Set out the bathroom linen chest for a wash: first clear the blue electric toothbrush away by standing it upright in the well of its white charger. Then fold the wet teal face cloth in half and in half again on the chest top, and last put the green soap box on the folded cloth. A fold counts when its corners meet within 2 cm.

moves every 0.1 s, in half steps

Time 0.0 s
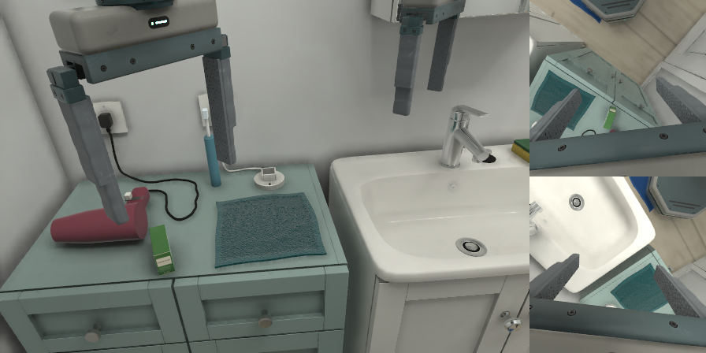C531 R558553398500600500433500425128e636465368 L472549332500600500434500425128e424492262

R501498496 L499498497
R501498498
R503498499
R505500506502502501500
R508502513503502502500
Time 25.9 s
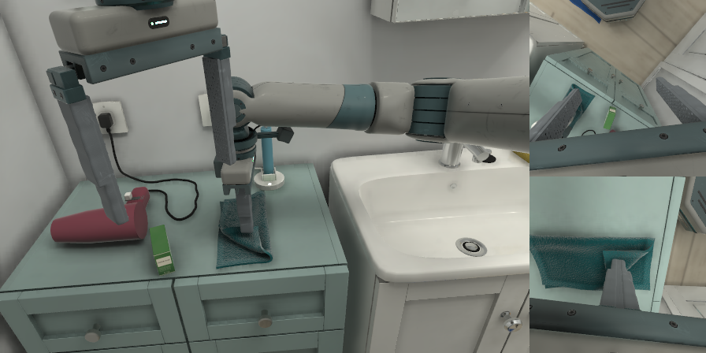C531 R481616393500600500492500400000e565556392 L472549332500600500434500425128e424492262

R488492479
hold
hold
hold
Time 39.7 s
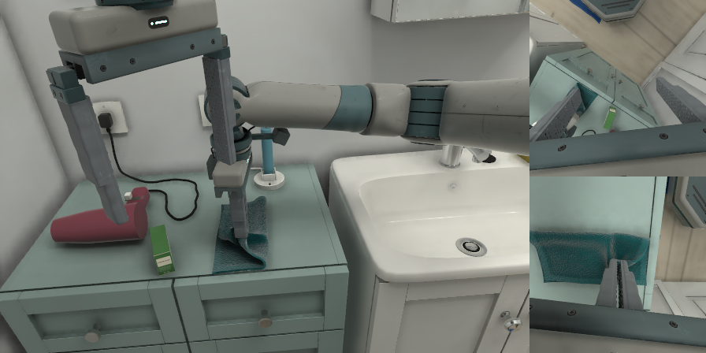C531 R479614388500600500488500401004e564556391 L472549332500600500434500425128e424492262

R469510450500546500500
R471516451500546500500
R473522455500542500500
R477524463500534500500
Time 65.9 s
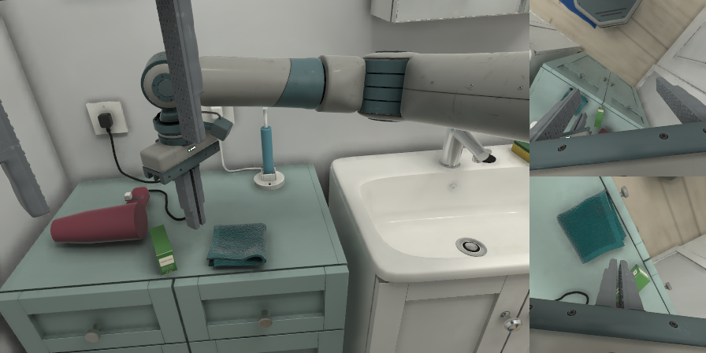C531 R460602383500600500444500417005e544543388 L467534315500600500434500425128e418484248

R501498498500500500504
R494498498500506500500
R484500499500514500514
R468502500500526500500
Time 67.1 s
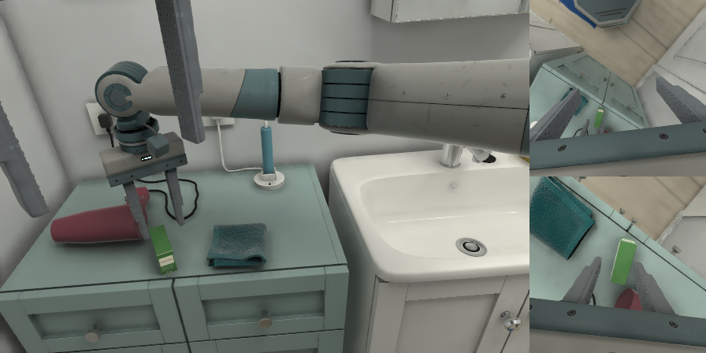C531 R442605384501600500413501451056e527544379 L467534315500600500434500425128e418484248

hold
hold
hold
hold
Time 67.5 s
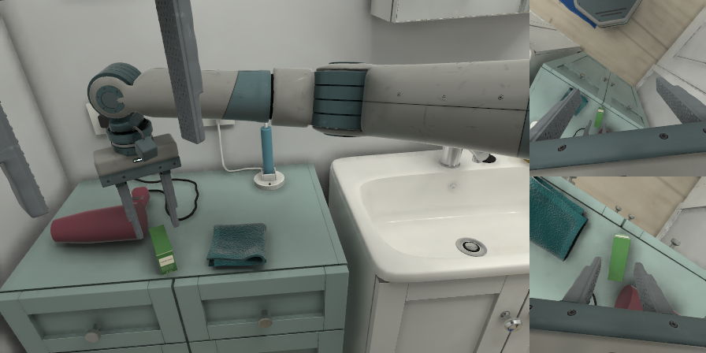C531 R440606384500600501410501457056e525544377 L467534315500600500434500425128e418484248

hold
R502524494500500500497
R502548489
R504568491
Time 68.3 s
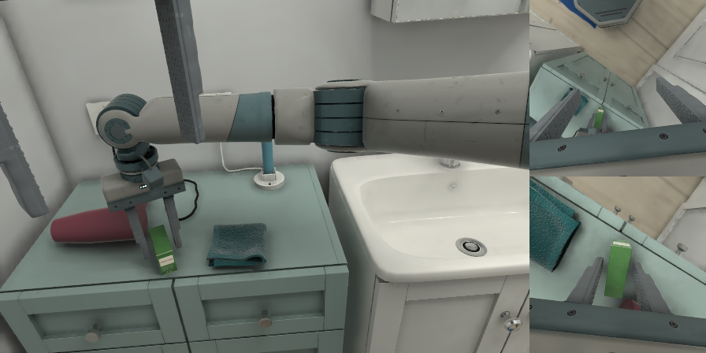C531 R441618383501600501410501457050e525549376 L467534315500600500434500425128e418484248

R501502498499500502497
R501498498500500500496
R501498498500500500497
hold
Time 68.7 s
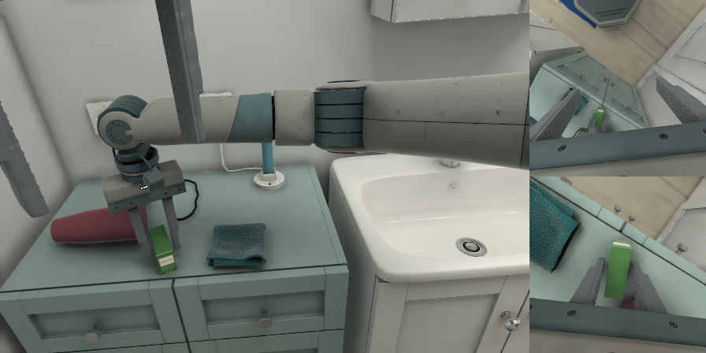C531 R441618383500600501410501457044e525550376 L467534315500600500434500425128e418484248

R501498498500500500497
hold
R501498498500500500497
hold
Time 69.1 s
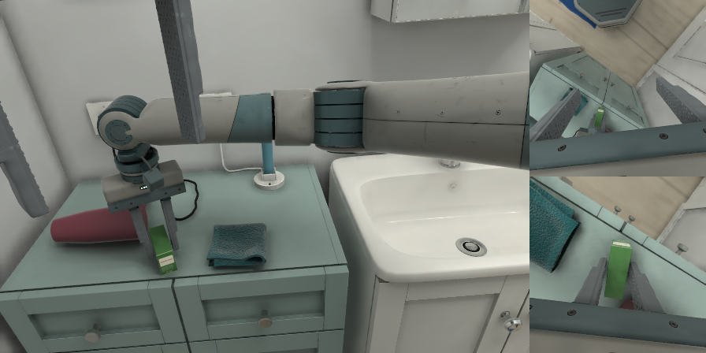C531 R441618383501600500410501457038e525550376 L467534315500600500434500425128e418484248

R502496497500500500497
hold
R502496497502500501497
hold
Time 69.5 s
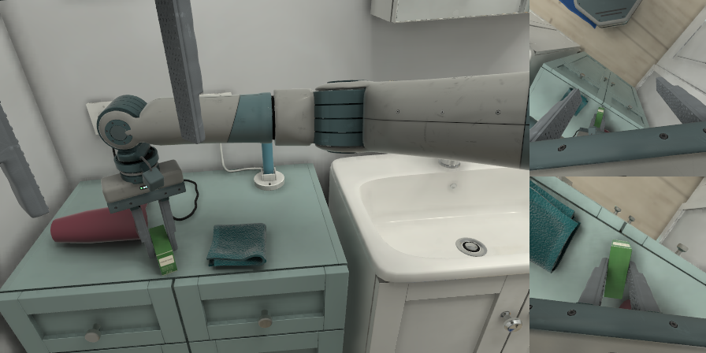C531 R441618383500600501410501457032e525550376 L467534315500600500434500425128e418484248

R501498498500500500497
hold
hold
hold
hold
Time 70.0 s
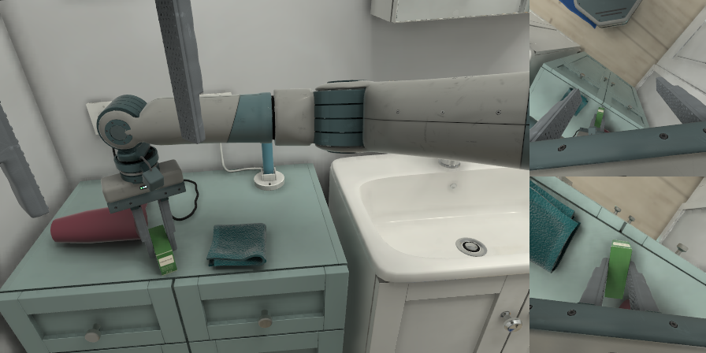C531 R441618383501600501410501457030e525550376 L467534315500600500434500425128e418484248

R503474499500496500500
R504448498500490500500
R516420499500476500500
R528410498500464500500
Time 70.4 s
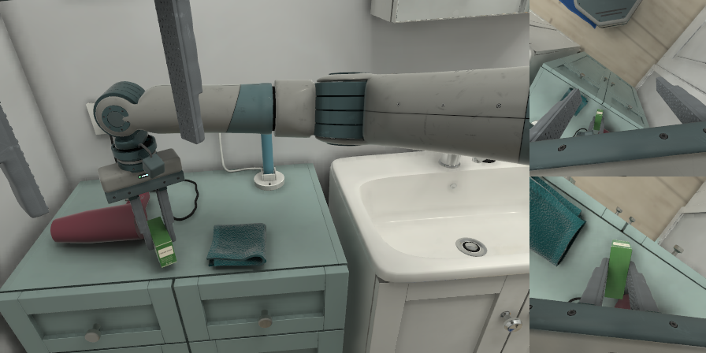C531 R441611383500600501413501451030e526547377 L467534315500600500434500425128e418484248

R544424499500456500500
R560446497500452500500
R569470499500450500500e560488539
R574486498500448500500
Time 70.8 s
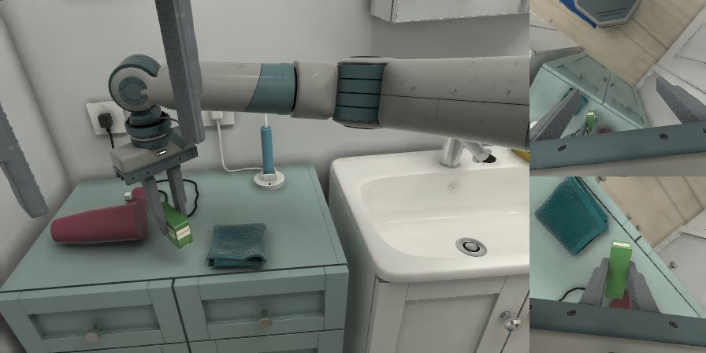C531 R450603383500600501428500430030e534543383 L467534315500600500434500425128e418484248

R577494497500448500500
R577496497498448499500
R577496497499448497500
R577496497499448497500
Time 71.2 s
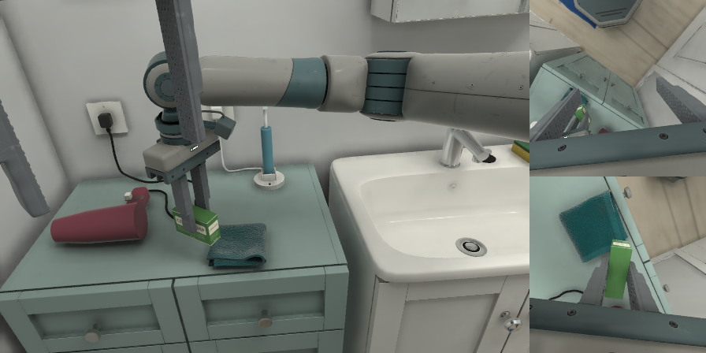C531 R462602383499600501451500413030e545543389 L467534315500600500434500425128e418484248

R577498497501448498500
R577498497500448500500
R576502496500448500500
R570508497498450499500
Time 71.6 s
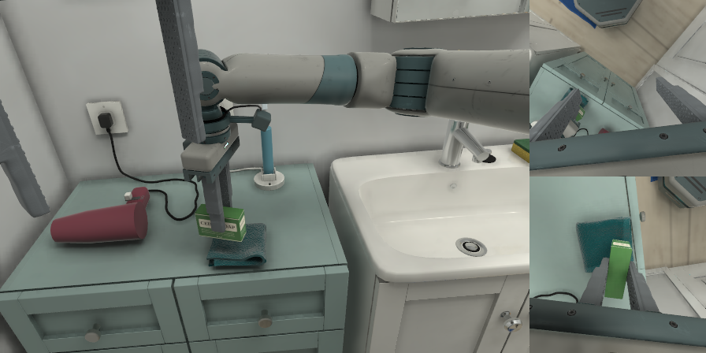C531 R473602383499600501477501403030e556544393 L467534315500600500434500425128e418484248

R554520496498458499500
R534530497498470499500
R517526497501482498500
hold
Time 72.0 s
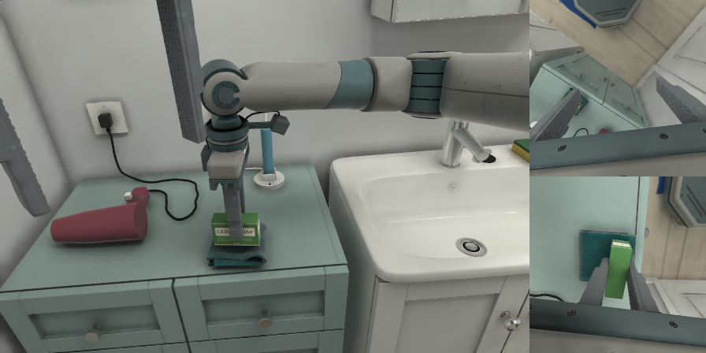C531 R479607383499600500493500400030e563545394 L467534315500600500434500425128e418484248

hold
R499498497500500500500
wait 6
R499496497
hold
hold
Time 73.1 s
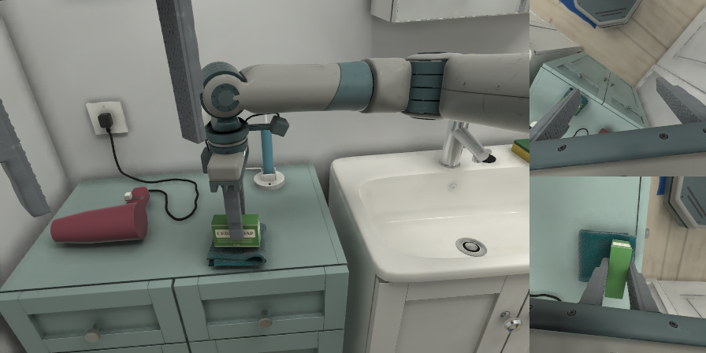C531 R479607383500600500494500400030e563546394 L467534315500600500434500425128e418484248

R499498497
R501504498
R502508497
R502512497
R502512497
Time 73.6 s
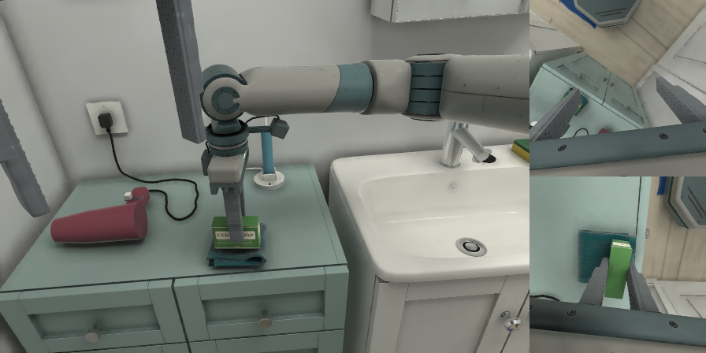C531 R479608382500600500494500400030e563546394 L467534315500600500434500425128e418484248

R504512498
R507512497
R508510498
R508510496
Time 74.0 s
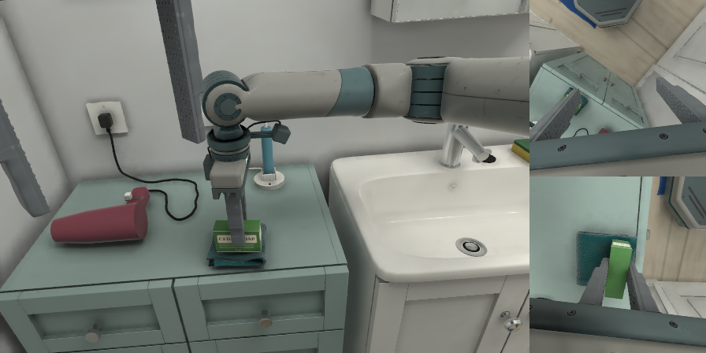C531 R479611383500600500494500400030e564548394 L467534315500600500434500425128e418484248

R508510496
R508510496
R505510496
R504510498
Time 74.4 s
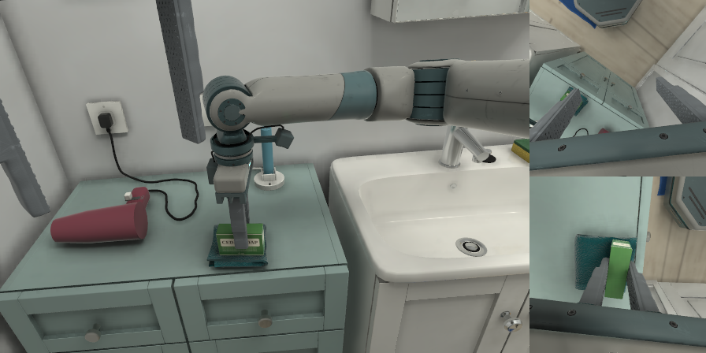C531 R480613382500600500493500400030e565549394 L467534315500600500434500425128e418484248

R502510497
R501510498e500500500
R501512498
R501496498
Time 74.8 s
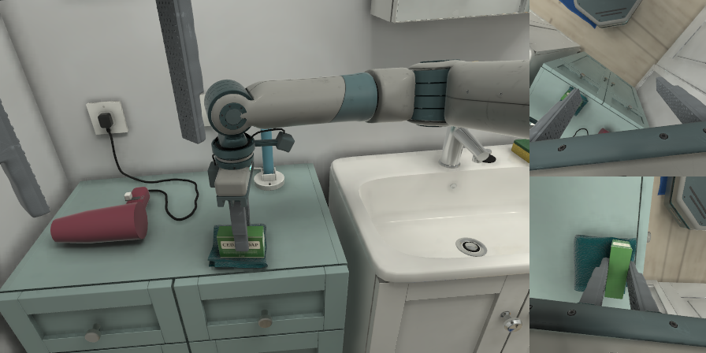C531 R480614382499600500493500400030e565549394 L467534315500600500434500425128e418484248

hold
hold
hold
hold
hold
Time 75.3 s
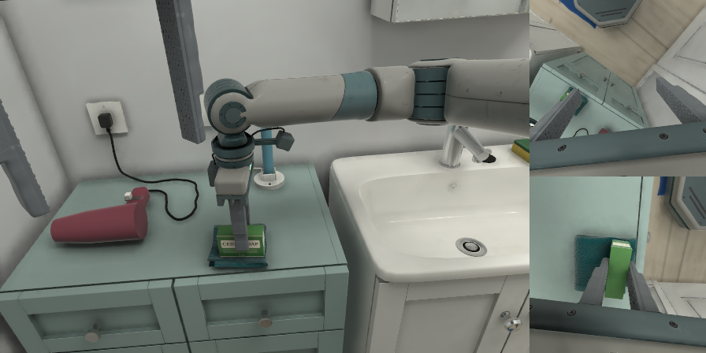C531 R480613382499600500493500400030e565548394 L467534315500600500434500425128e418484248

R502500497500500500522
hold
hold
hold
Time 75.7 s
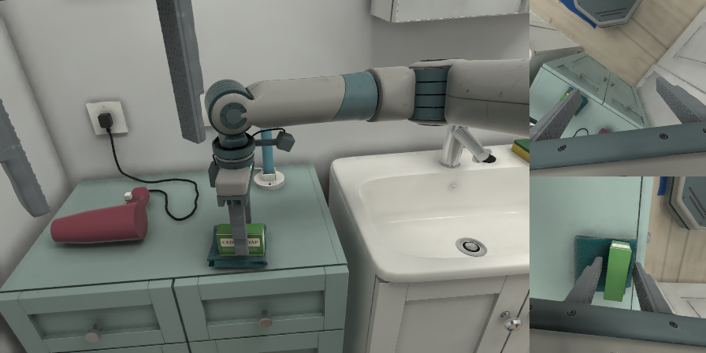C531 R481614382499600500493500400052e565548394 L467534315500600500434500425128e418484248

R499496497
R499482497
R499462497
R495432497
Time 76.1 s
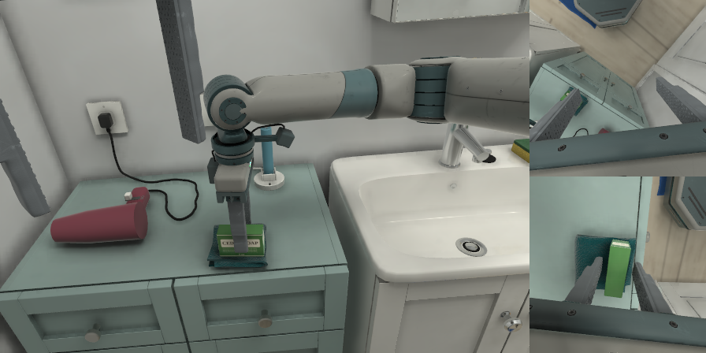C531 R481611382499600500493500400052e565548394 L467534315500600500434500425128e418484248

R487408494
R465400488
R438408481
R413422474
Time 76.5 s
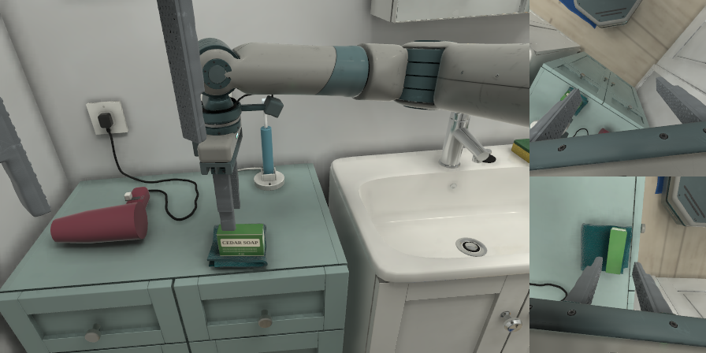C531 R475597381499600500494500400052e560541394 L468534315500600500434500425128e418484248

R399436470
R404446470
R418458475
R445470481
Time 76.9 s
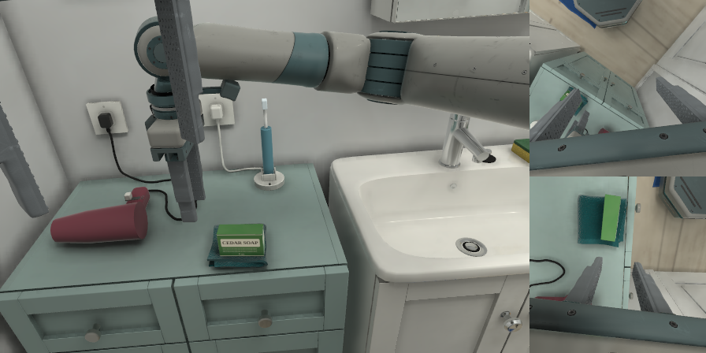C531 R460589377500600500494500400052e545537390 L467534315500600500434500425128e418484248

hold
hold
hold
hold
hold
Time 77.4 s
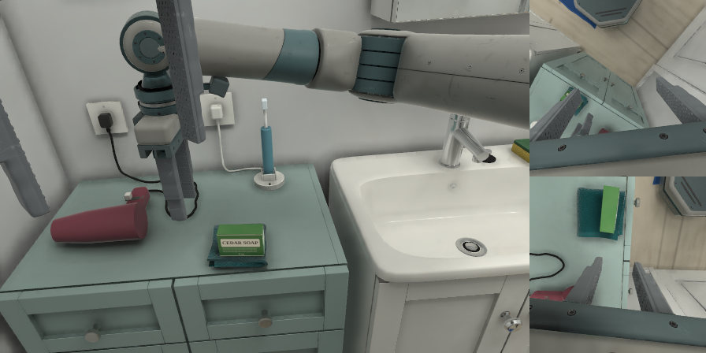C531 R458588376500600500494500400052e541535388 L467534315500600500434500425128e418484248

R502500497500508500500
R504504498500518500500
R507506497501530498500
R509508497501540498500
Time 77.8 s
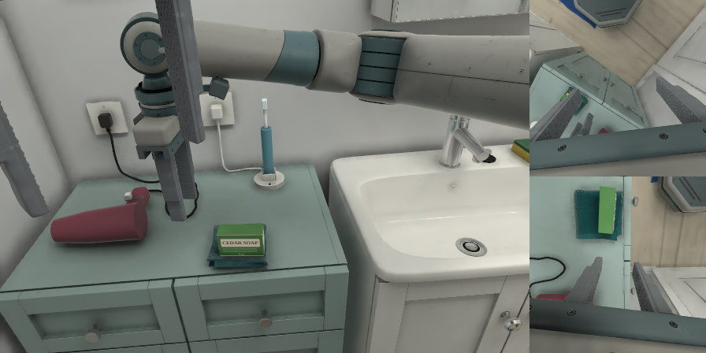C531 R458588376500600500486500401052e541536388 L467534315500600500434500425128e418484248

R511510495501548498500
R511510495501550498500
R512510496501552498500
R512510496501552498500
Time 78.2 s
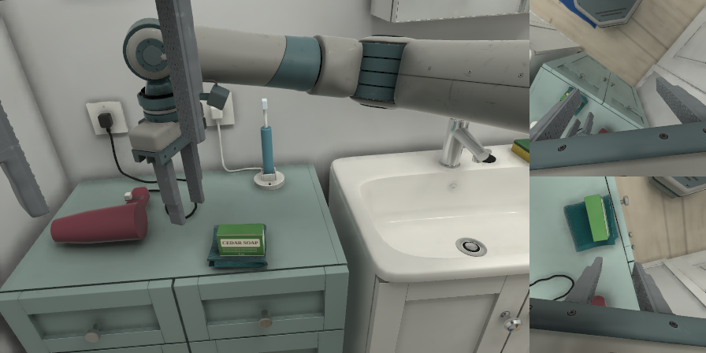C531 R459590376501600501461501408052e541538388 L467534315500600500434500425128e418484248

R512512496501552498500e503496502
R511512495501550498500e507484505
R512512496501550498500e502484504
R512510496501550498497
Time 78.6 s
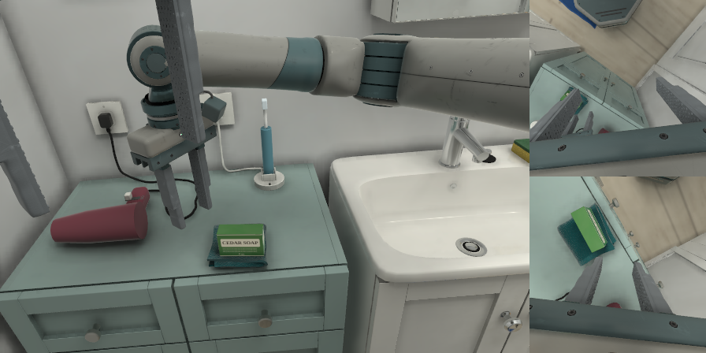C531 R461592375502600501438502422052e542537389 L467534315500600500434500425128e418484248

R512510496501552498500
R511510495501552498500
R511510495501552498500
R511510495501552498500
